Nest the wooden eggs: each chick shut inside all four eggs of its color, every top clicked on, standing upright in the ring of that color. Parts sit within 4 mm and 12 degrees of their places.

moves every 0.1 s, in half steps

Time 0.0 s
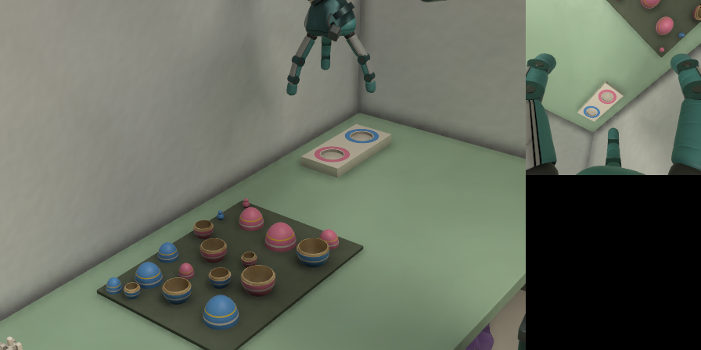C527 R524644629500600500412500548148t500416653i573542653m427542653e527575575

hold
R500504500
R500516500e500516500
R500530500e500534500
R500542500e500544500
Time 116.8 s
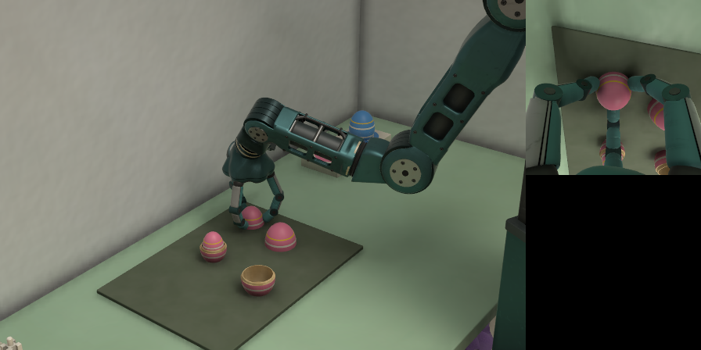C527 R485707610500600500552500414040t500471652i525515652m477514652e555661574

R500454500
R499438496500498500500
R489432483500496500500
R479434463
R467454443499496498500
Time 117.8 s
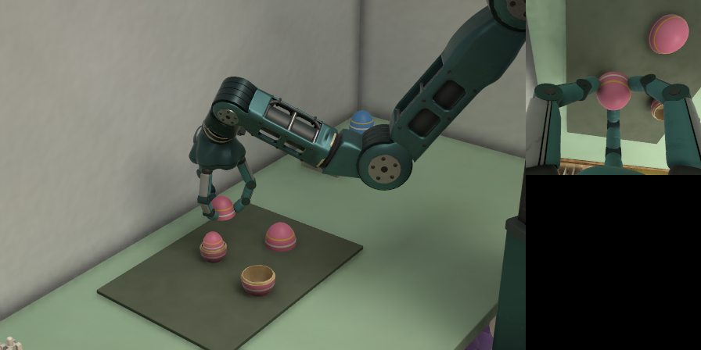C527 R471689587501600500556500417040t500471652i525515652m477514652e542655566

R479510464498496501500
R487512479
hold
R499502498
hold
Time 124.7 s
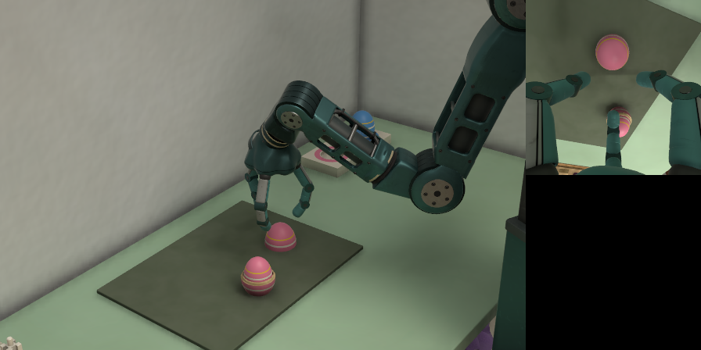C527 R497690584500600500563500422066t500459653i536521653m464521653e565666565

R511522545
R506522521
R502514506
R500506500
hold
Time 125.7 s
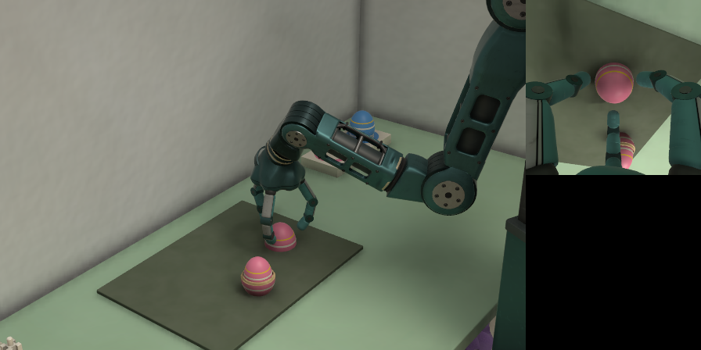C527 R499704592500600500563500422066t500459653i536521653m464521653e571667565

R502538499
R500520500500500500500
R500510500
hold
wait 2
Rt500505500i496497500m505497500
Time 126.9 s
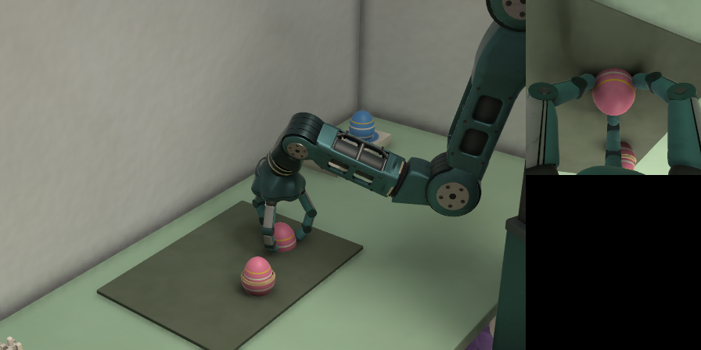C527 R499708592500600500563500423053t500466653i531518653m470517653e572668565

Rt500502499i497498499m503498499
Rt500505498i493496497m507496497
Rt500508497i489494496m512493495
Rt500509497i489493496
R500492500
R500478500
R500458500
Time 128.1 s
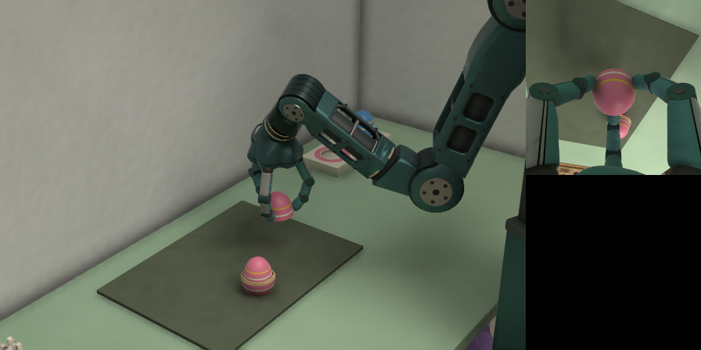C527 R498689588500600500563500422050t500467652i530517652m472516652e564665565

R473486402
R472496398
R474502405
R479506421
R485510442
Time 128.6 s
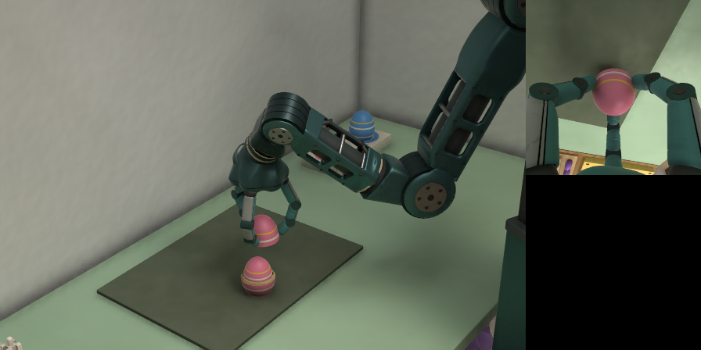C527 R491686562500600500563500422050t500467652i530517652m472516652e557663556

R489512464
R494510481
hold
hold
hold
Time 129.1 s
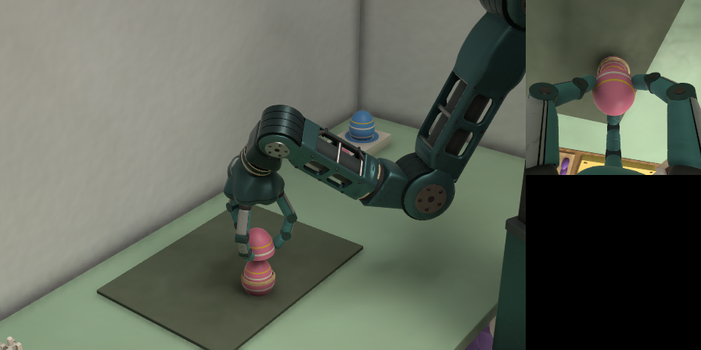C527 R489688555500600500563500422050t500467652i530517652m472516652e557662554

hold
R500518500
R502536499
R502546501
R500546500
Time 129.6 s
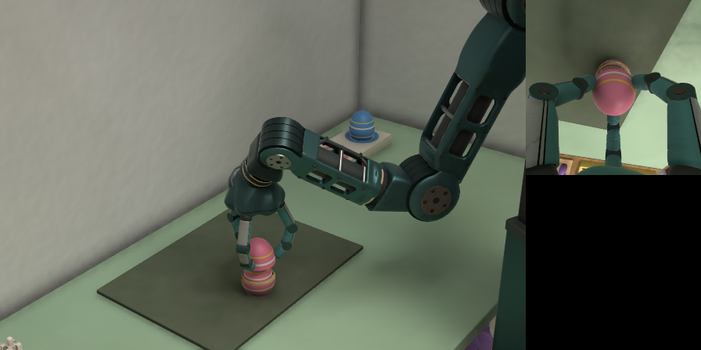C527 R489695555500600500563500423050t500467652i530517652m472516652e559663554

R500536500
R500524500
R500518500
R500518500
hold
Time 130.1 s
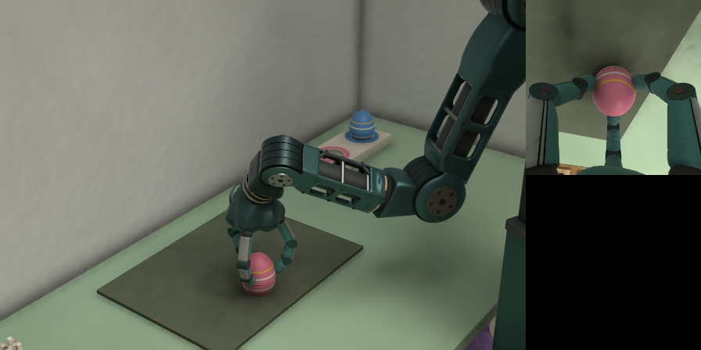C527 R489701555500600500563500423050t500467652i530517652m472516652e561664555

hold
R500512500
hold
Rt500510498i487492496m513492496
R502514501t500517494i479487491m521488491
R501516502t500519493i476485490m524486489
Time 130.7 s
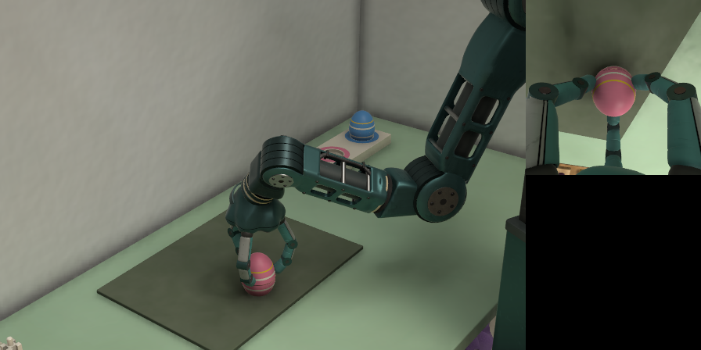C527 R489701555499600500563500423050t500467652i529517651m472516652e561664555

R500520500t500519493
R502522499
R502522499
hold
hold
R502514501t500516495i480488493m521488492
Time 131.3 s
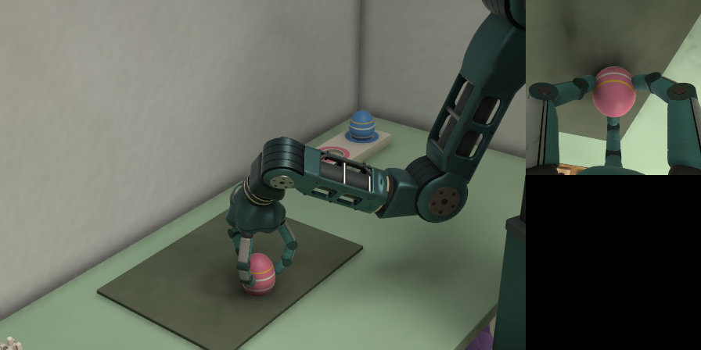C527 R489702555499600500563501423049t500468651i529517651m472516651e561664555

R502506501t500513496i482490494m518490493
R500504500t500512496i484491495m516491494
R500500500t500511497i486492496m515492495
R502492501t500510497m514492495
R502478501500502500500i487493496m513493496
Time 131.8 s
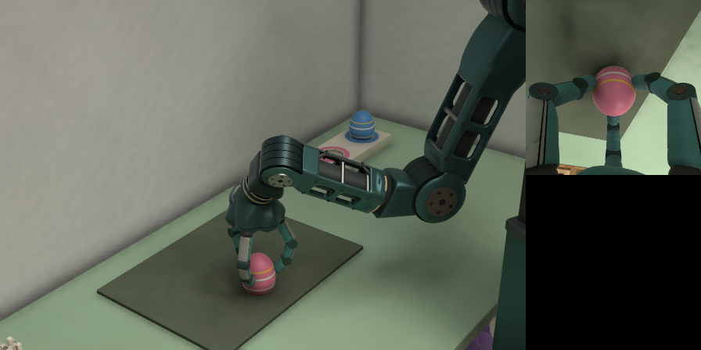C527 R489701555500600500563500423050t500467652i530517652m472516652e561664555

R501452502500506500500t500509497i488493496
R503434510500508500500m512493496
R511436536500510500500t500509498
R522448567500510500500
R527470586500510500500i489493497
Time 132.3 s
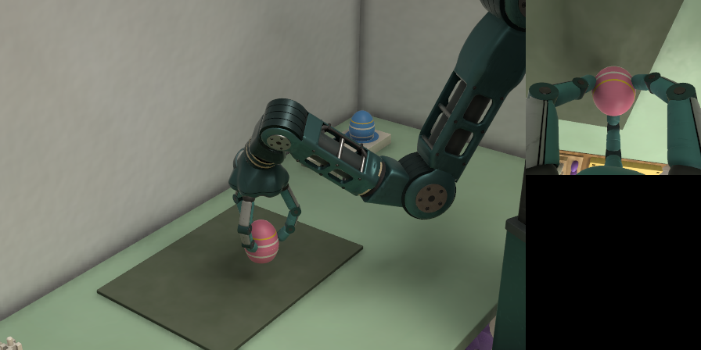C527 R491686563499600500557500418050t500467652i530517652m472516652e558663556

R532490595500512500500m511493496
R533498597500512500500
R533500597502510499500t500508497
R530500595502510499500
R532500595502510499500
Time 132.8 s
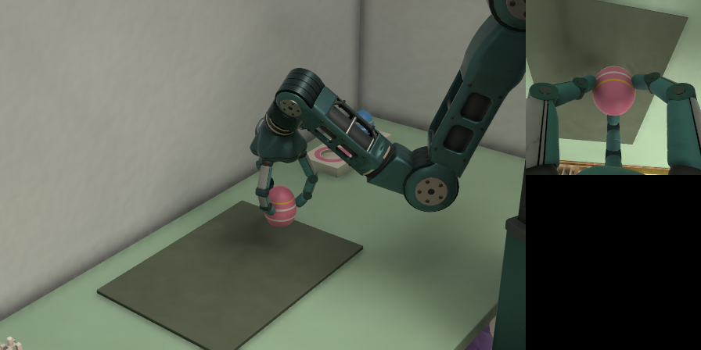C527 R500685589500600500549500413050t500467652i530517652m472516652e563665565

R531500597502510499500
R531500597500512500500
R531500597500512500500
R533500597502510499500
R533500597502510499500
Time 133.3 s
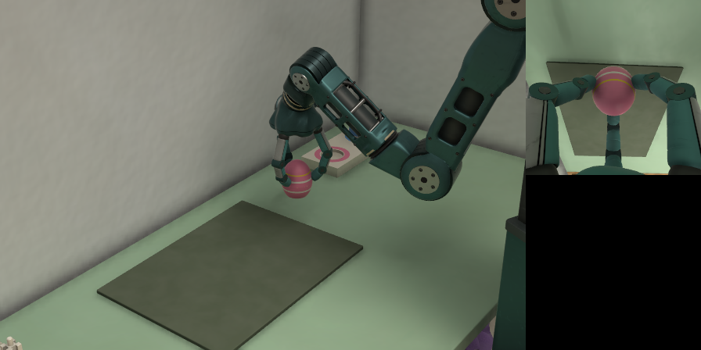C527 R509685615500600500539500408050t500467652i530517652m472516652e565665574

R533498597502512499500
R530498595500512500500
R530500595500510500500
R533500597502510499500
R533498597502510499500
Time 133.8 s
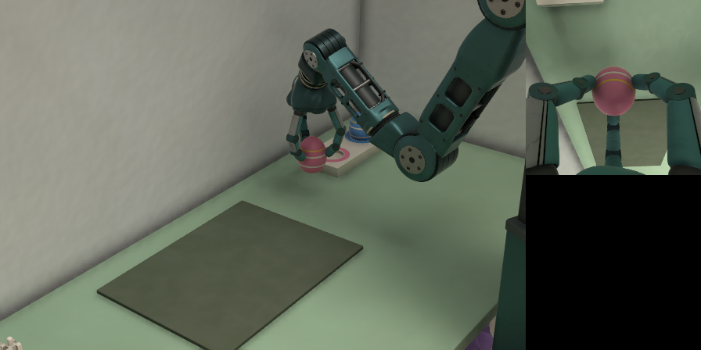C527 R517685641500600499530499405050t500467652i530517652m472516652e564661586

R533498597502512501500
R533500597502512501500
R530500595502510499500
R530500593500510500500
R526504582500510500500
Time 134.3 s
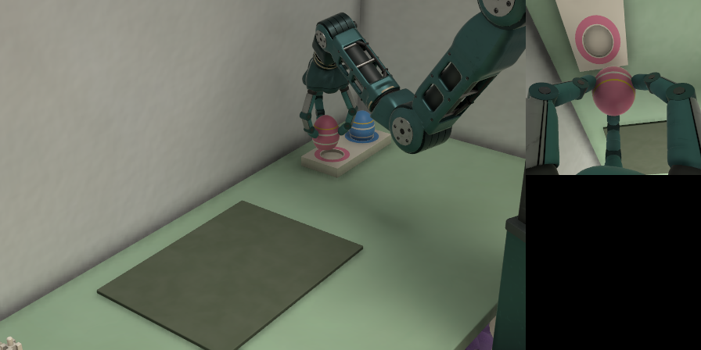C527 R526685667500600499520499402050t500467652i530517652m472516652e563655601

R522506567502510499500
R515508544502510499500
R509510524502508501500
R503508510502504501500
R501502502
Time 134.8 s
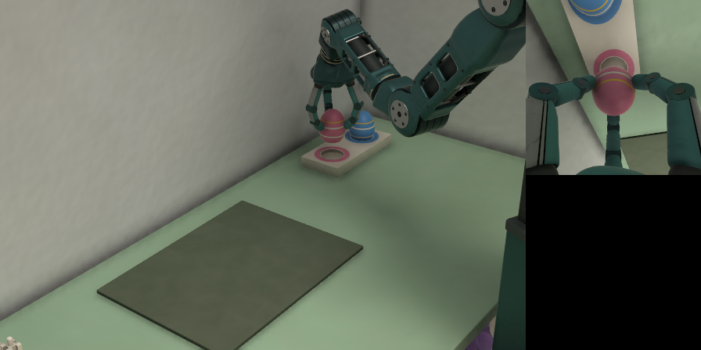C527 R529688679500600500513500401050t500467652i530517652m472516652e564651607

hold
hold
R500520500
R499538498499502498500
R501546498
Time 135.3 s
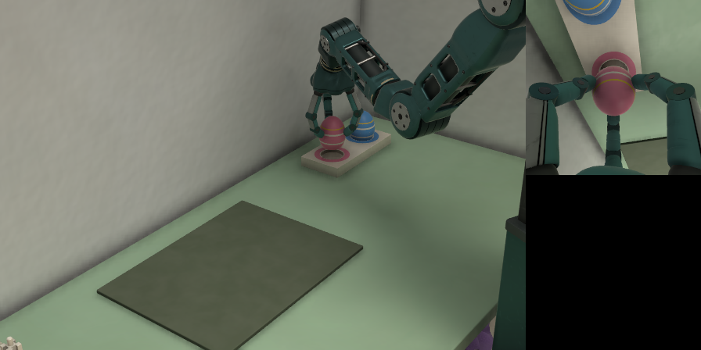C527 R529693678500600500512500401050t500467652i530517652m472516652e564652606

R500542500
R500530500
R500516500
hold
hold
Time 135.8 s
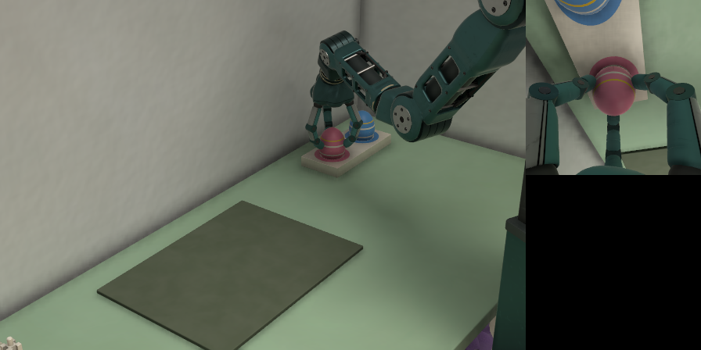C527 R529699678500600500512500401050t500467652i530517652m472516652e565653605

hold
R500500500t500504499i494496498m505496498
R500502500t500500501i499500500m501500500
Rt500499500i501500500m499500500
Rt500499500i502501500m499501500
Rt500498499i502501500m498501500
R500498500t500497500i502501500m498501500
R500488500t500491500i507504500m492504500
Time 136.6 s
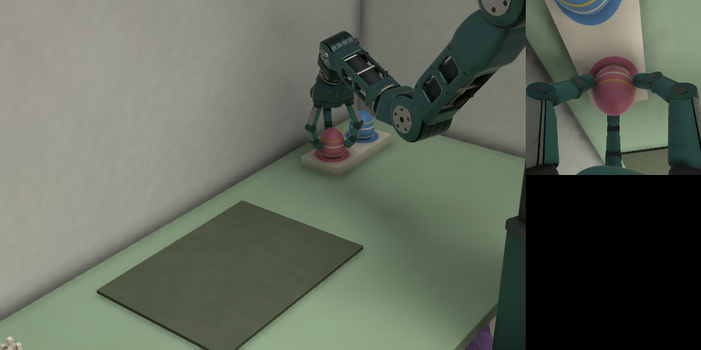C527 R529699678500600500512500401056t500464652i532519652m469518652e565653605

R500474500t500486500i511506500m488507500
R500456500t500488500i511506500m489507500
R500444500
R500442500
R500448500t500499500
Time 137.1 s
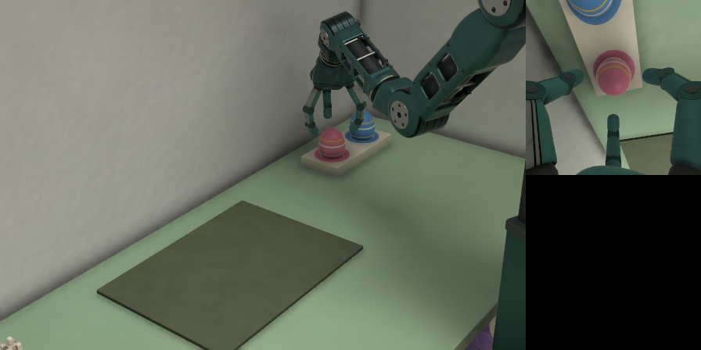C527 R529687678500600500512500401083t500450652i543525653m457525652e563651607

R500462500
R500474500
R500488500
hold
hold
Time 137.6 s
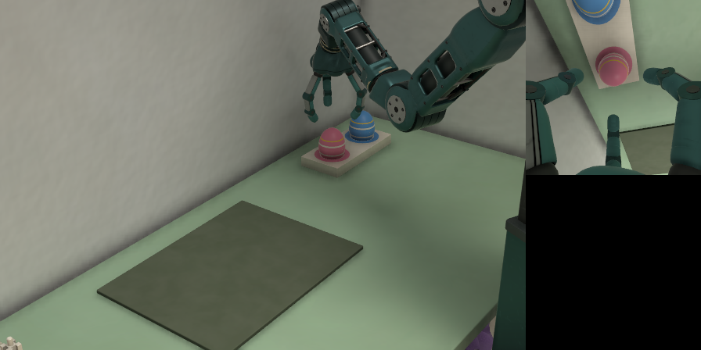C527 R529681678500600500512500401084t500450652i544525652m457525652e562649609

hold
hold
hold
hold
hold
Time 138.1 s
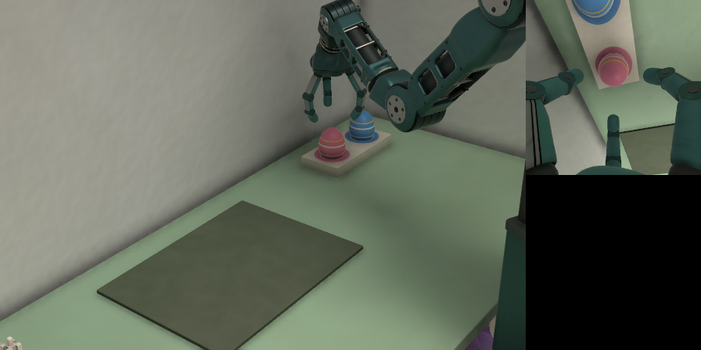C527 R529681678500600500512500401084t500450652i544525652m457525652e562649609

hold
hold
hold
hold
hold
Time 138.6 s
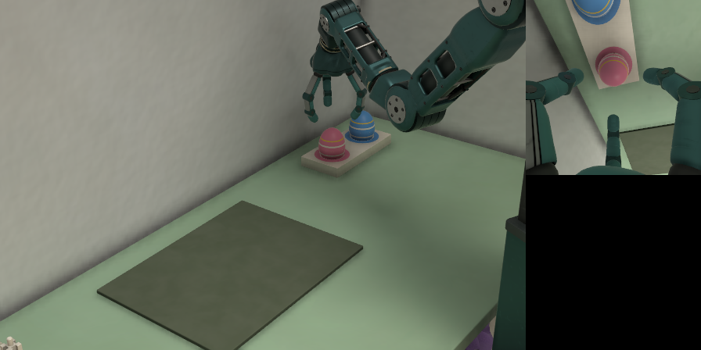C527 R529681678500600500512500401084t500450652i544525652m457525652e562649609

done
